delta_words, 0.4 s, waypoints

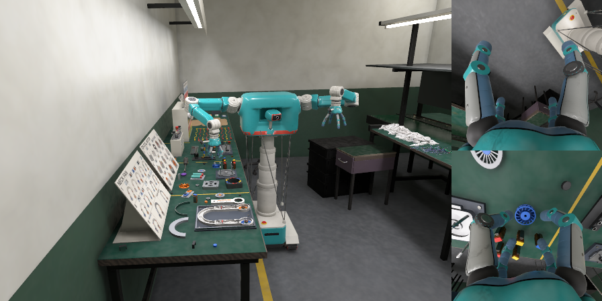R -86 638 1945, 1 100 1, 47 -1 88, 61, tips 0 -37 123, 37 0 123, 0 37 123, -37 0 123. L 696 444 1955, 0 100 0, -100 0 -5, 126, tips 0 73 123, 73 0 123, 0 -73 123, -73 0 123. Base. Camera 1516, -1 30 96, 100 2 0

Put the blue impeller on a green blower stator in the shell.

R right 4 down 62 near 1 tipnear 1 close 1t500500500i500500500m500500500r500500500 L right 0t500500500 B500500500
